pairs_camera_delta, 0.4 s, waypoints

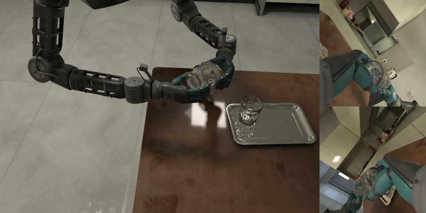R 136 -88 988, 81 -42 40, 58 58 -57, 66, tips 15 2 125, 21 84 125, 4 83 125, -12 79 122. L 172 -113 1008, -81 40 -42, -58 -58 57, 76, tips 15 -2 125, 21 -93 125, 4 -93 125, -12 -93 122. Base. Camera 1623, 0 -69 -72

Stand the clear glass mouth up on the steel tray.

R: position x=+0 y=+0 z=-1 rotation rx=+0.0 ry=+0.1 rz=+0.0 grip=-14 thumb thumb_x=+1 thumb_y=+14 thumb_z=+0 index index_x=+0 index_y=-9 index_z=-1 middle middle_x=+0 middle_y=-5 middle_z=-1 ring ring_x=+0 ring_y=+0 ring_z=+0 | L: position x=+0 y=+0 z=+0 grip=-19 thumb thumb_x=+1 thumb_y=-32 thumb_z=-3 index index_x=-1 index_y=+20 index_z=+0 middle middle_x=+0 middle_y=+11 middle_z=-1 ring ring_x=+0 ring_y=+7 ring_z=+0 | base forward=+0 left=+0 turn_left=+0.0
